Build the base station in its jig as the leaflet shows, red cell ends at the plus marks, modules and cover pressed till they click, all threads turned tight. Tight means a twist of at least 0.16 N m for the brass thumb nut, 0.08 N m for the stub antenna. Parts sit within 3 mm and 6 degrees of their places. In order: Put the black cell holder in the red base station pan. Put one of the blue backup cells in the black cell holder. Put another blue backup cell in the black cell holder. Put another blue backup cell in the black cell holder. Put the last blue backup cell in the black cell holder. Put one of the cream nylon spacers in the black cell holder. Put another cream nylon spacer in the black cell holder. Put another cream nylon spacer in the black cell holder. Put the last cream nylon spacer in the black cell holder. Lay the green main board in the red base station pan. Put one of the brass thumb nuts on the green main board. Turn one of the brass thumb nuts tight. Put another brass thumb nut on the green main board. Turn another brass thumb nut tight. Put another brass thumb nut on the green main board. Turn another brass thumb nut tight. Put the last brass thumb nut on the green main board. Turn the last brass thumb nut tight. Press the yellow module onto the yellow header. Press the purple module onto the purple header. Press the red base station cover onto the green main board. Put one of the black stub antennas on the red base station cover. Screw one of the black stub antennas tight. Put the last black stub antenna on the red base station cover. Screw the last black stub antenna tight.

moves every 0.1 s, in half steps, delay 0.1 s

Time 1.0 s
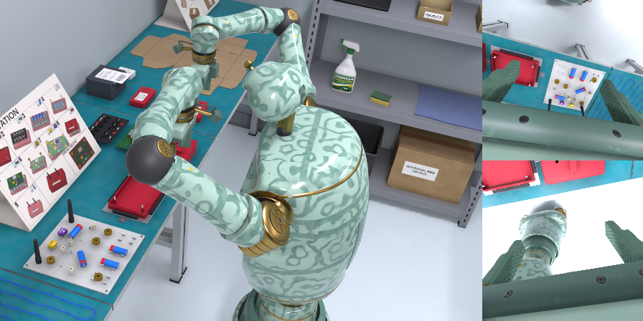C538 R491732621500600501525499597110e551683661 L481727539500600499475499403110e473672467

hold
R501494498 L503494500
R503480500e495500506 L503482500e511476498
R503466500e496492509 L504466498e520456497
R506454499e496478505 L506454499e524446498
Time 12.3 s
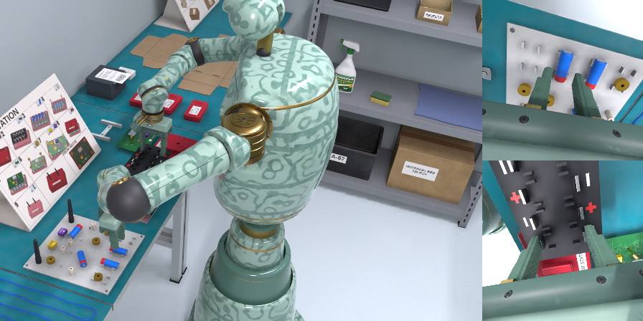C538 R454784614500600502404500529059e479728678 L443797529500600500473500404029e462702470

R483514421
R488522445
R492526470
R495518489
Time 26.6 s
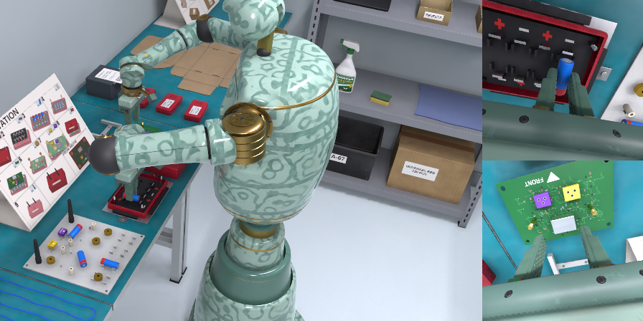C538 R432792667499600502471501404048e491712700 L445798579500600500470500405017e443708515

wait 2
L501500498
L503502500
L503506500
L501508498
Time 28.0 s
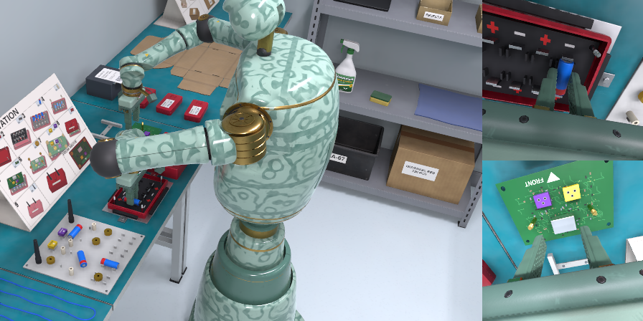C538 R432792667499600502471501404048e491712700 L445802578500600499470500405017e443711515

L500500500500500500510
L500500500500500500504
L501490498e498486503
L501472498500502500500
L493452483500508500500
L481438452500520500500
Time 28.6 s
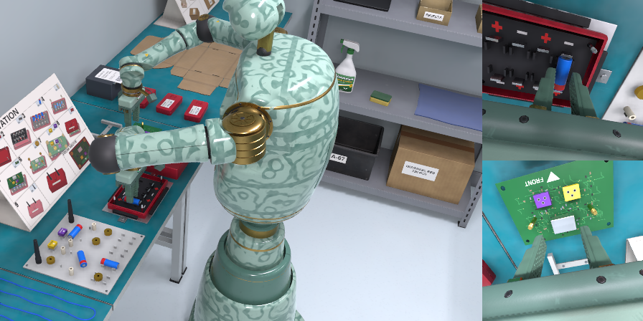C538 R432792667499600502471501404048e491712700 L444796577500600499467499406021e443706513

L467446422500532500500
L456466397500542500500
L451488383500548500507
L449502379498550499500
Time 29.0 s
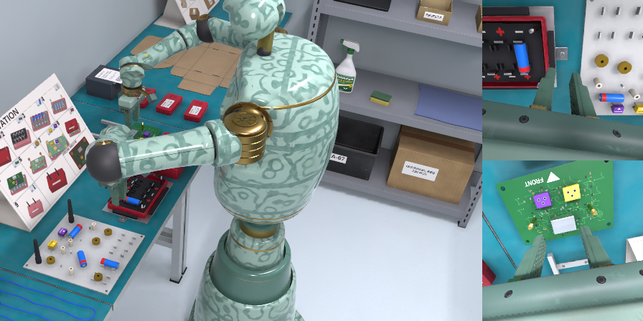C538 R432792667499600502471501404048e491712700 L435788556500600500440500420028e448700492

L451508383497548500500
L450510388499546502500
L454514396500544500500
L460520402497542500500
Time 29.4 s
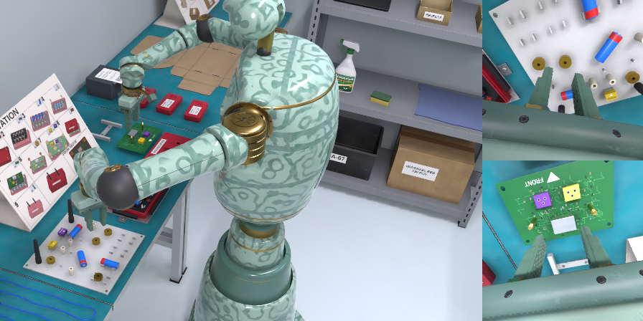C538 R432792667499600502471501404048e491712700 L425791531501600500416501446028e458702475

L468524425497532500500
L481526452500520500500
L490522476499510502500
L497514490499504502500
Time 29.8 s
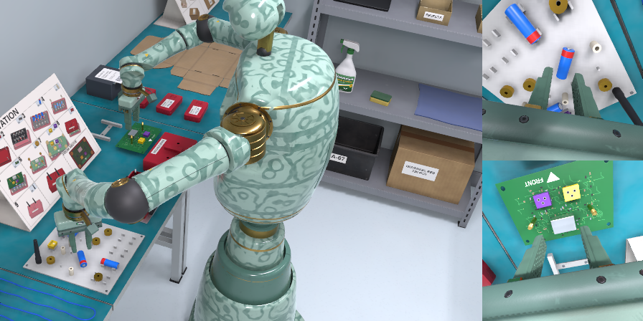C538 R432792667499600502471501404048e491712700 L420796519501600500408501460028e461704472

L498506499
L500502500
hold
hold
L503516500
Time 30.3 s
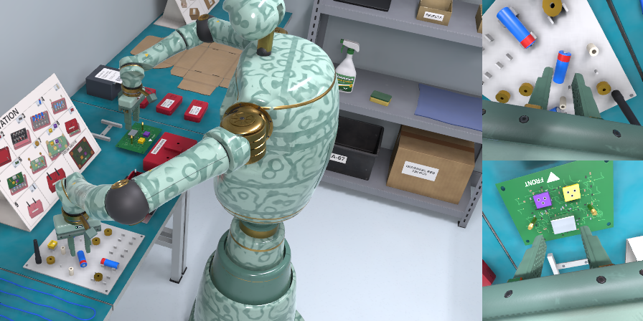C538 R432792667499600502471501404048e491712700 L420797519500600499408500462028e461705472

L504532501
L503534500
L503528500
L502516501
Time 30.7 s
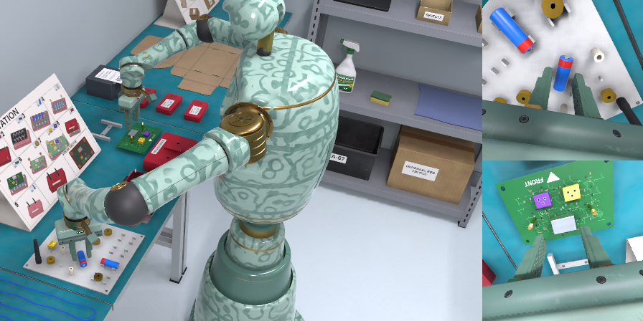C538 R432792667499600502471501404048e491712700 L420804519501600499408500462028e460709474

hold
hold
L500498500500498500481
hold
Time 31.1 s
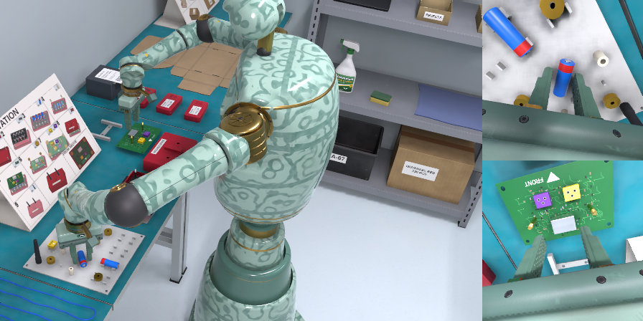C538 R432792667499600502471501404048e491712700 L420805519500600499408500461028e460709474

hold
hold
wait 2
L502486504
L508472513500496500500e497480498
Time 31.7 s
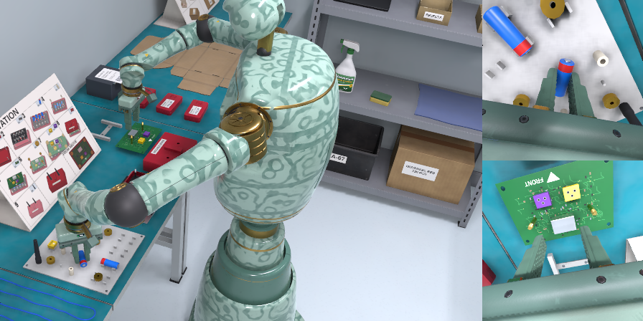C538 R432792667499600502471501404048e491712700 L420805519501600499408500461017e460708474

L518468540500486500500
L527470569500474500500
L537476589500468500500
L544482600500464500500
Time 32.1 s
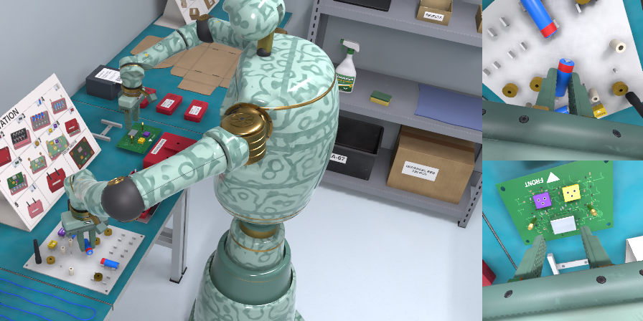C538 R432792667499600502471501404048e491712700 L425798530500600499415499448017e456705478

L543486605500462500500
L543488608501460498500
L543490605501460498500
L544490603502462501500e468496583
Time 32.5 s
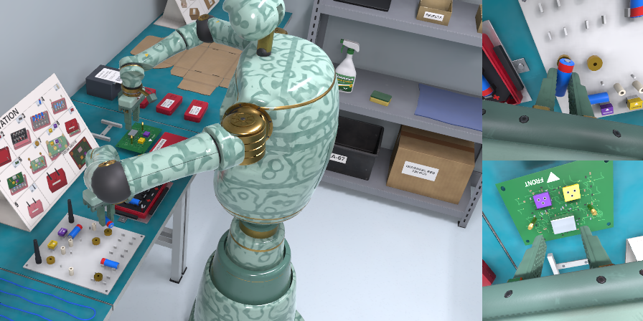C538 R432792667499600502471501404048e491712700 L433796550500600499431499428017e449705489

L544492600502464501500e472496586
L541494594501464498500
L537498586501466498500
L532504575500472500500
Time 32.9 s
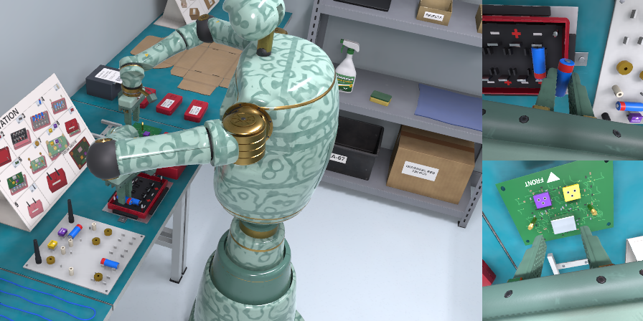C538 R432792667499600502471501404048e491712700 L443794575500600499457499410017e443706513

L523512554502480501500
L514514532502488501500
L507512515
L502508504
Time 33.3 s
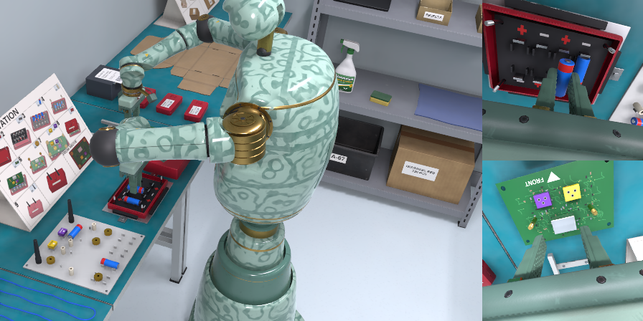C538 R432792667499600502471501404048e491712700 L447797586500600499469499405017e442708522

hold
hold
hold
L500504500500498500500
L498508499
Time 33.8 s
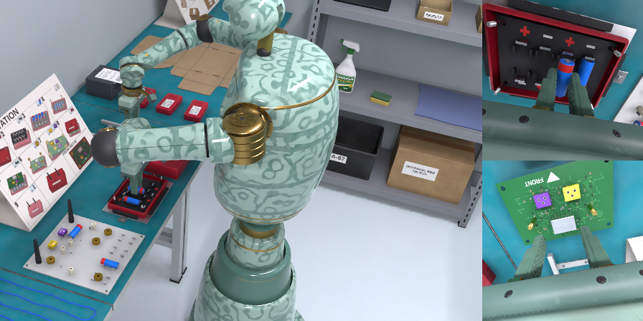C538 R432792667499600502471501404048e491712700 L447798586500600499469499405017e442709522

L500510497
L501508498
L500510500
L500514500
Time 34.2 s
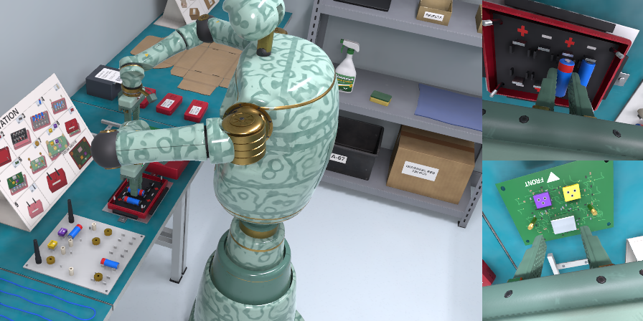C538 R432792667499600502471501404048e491712700 L447800586500600499470499405017e443710522

L501514498
L501512498
L502508501
L502502501
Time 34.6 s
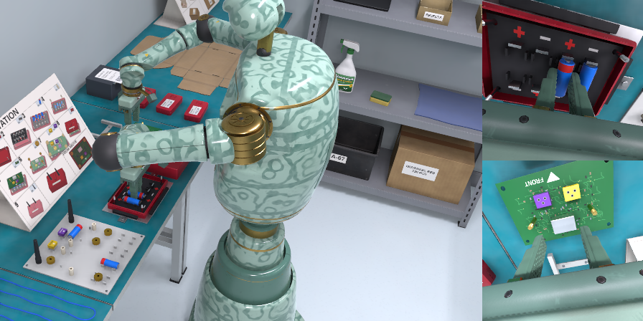C538 R432792667499600502471501404048e491712700 L447803586500600499470499405017e443712523

hold
hold
L501500498500500500510
L501500498500500500504
L501490498
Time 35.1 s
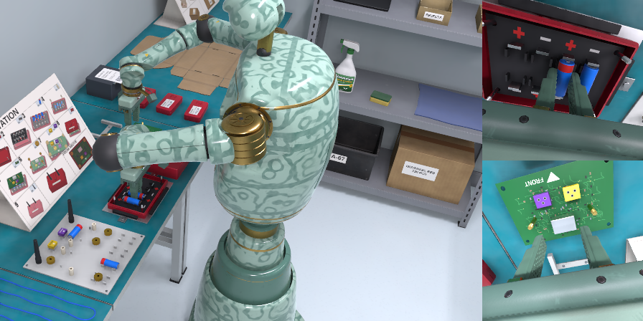C538 R432792667499600502471501404048e491712700 L447803586500600499470499405026e443713523

L500472497
L499452487
L496432468
L493434438
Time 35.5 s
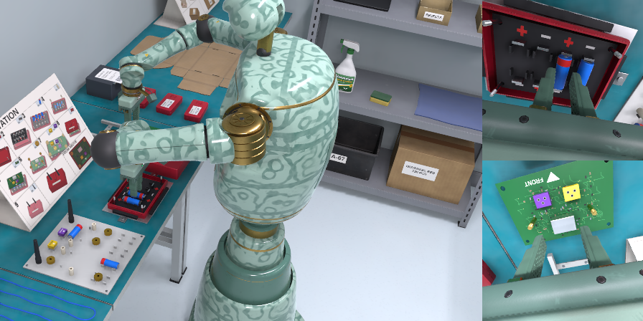C538 R432792667499600502471501404048e491712700 L447796584500600499470499405021e442705518

L489450406
L487474385
L487492377
L487504377500500500507
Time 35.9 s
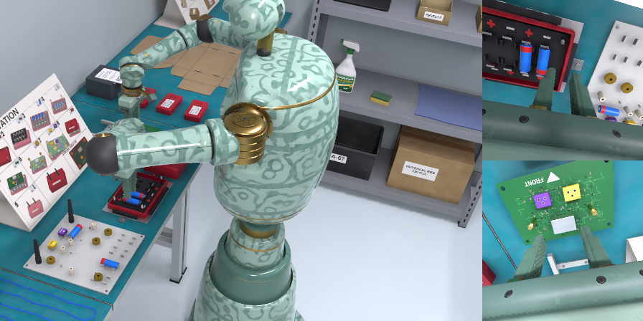C538 R432792667499600502471501404048e491712700 L444787563500600500470500405021e447699494

L487512377
L488516380
L489518389
L489520399
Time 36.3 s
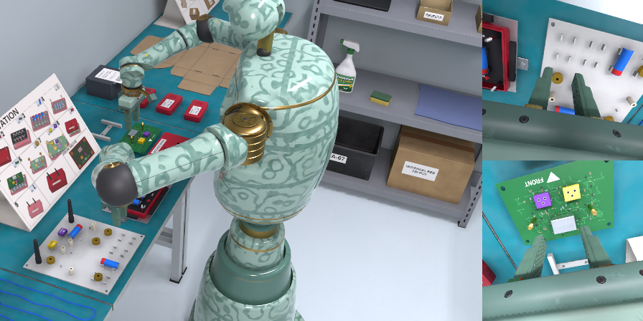C538 R432792667499600502471501404048e491712700 L441789536500600500470500405028e460700472

L489524406497498500500
L492526425
L494526454e519504484
L498520476e505502496
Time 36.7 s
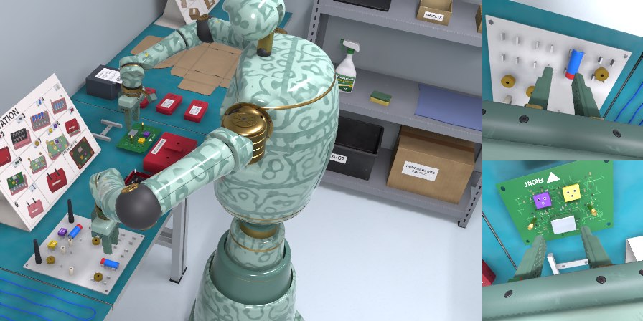C538 R432792667499600502471501404048e491712700 L440795518500600500471500404028e469701464

L499512492
L501506498
hold
hold
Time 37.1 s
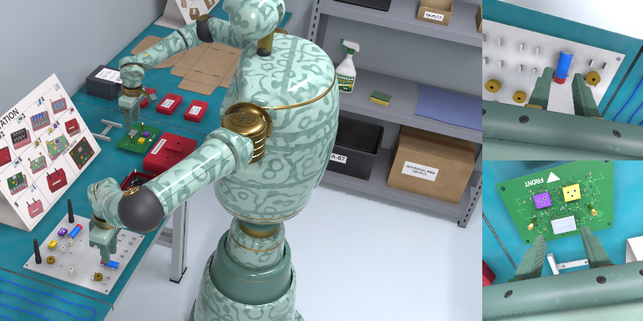C538 R432792667499600502471501404048e491712700 L439798516500600499471499404028e469702464

hold
hold
L500516500500502500500
L500530500
L500532500
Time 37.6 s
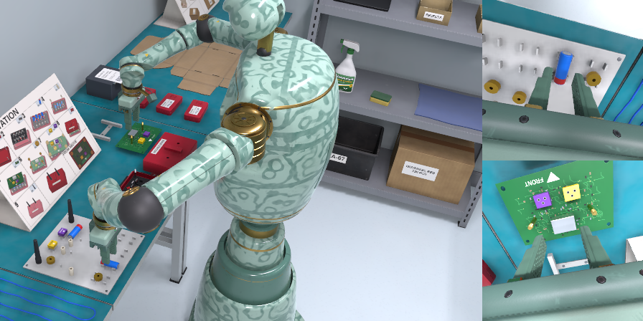C538 R432792667499600502471501404048e491712700 L439799516500600499470499405028e468702464

L500528500
L501516498
L500504500
hold
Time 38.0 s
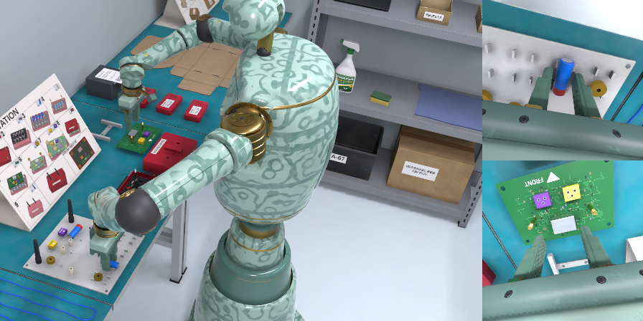C538 R432792667499600502471501404048e491712700 L439805516500600499470499405028e467705466

hold
L501498498500500500481
hold
hold
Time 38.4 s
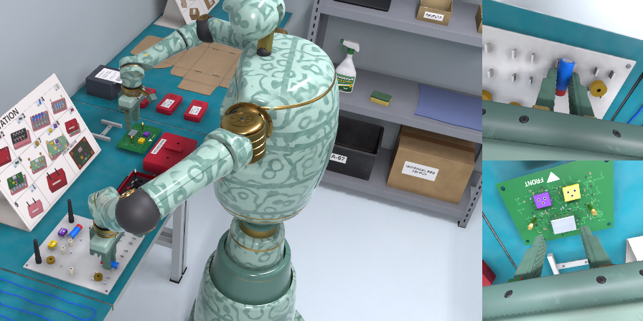C538 R432792667499600502471501404048e491712700 L439805516500600499470499405017e467705466

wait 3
L502480501
L503458507
L505438531
L510428559
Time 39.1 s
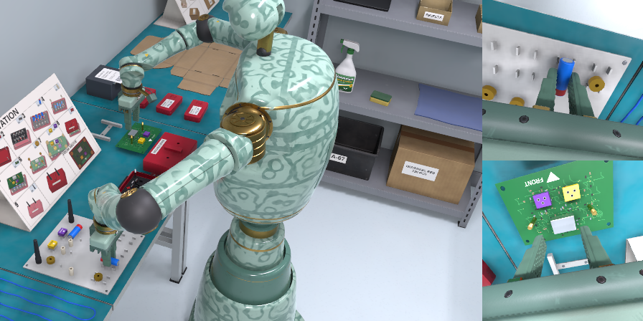C538 R432792667499600502471501404048e491712700 L439799517500600499470499405017e468702465

L513442591e452476547
L516466615e432484574
L519486627e427498595
L519500627e433510607
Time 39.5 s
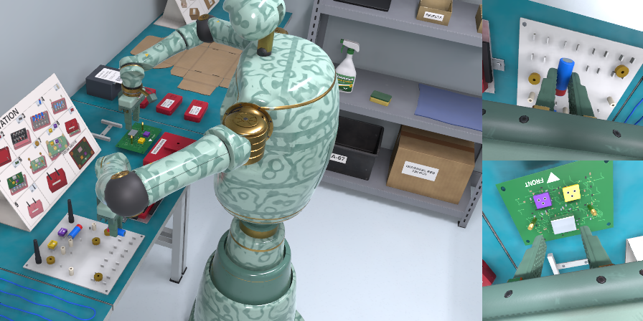C538 R432792667499600502471501404048e491712700 L442788539500600499470499405017e454699480

L520508630e441514613
L518510626e454516615
L517512623e466518616
L518514619e478520612
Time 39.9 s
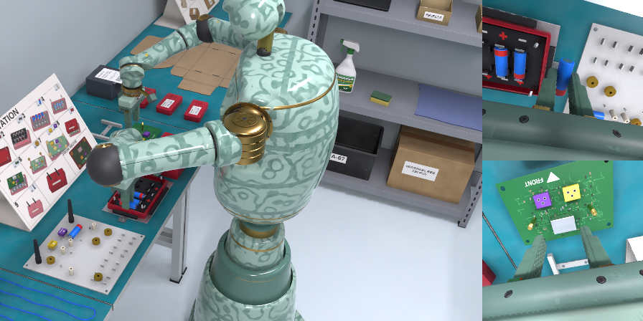C538 R432792667499600502471502404048e491712700 L446790567500600498470498405017e443702506

L518516609
L515520595
L510522569503500500500
L504522542
